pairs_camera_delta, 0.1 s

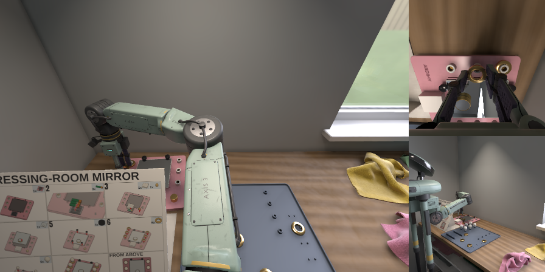R -328 125 666, 1 83 56, -8 -56 82, 38. Base. Camera 548, 0 -83 -56

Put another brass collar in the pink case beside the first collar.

position x=-2 y=+5 z=+6 rotation rx=+0.3 ry=-0.2 rz=+0.2 grip=-10 | base forward=+0 left=+0 turn_left=+0.0
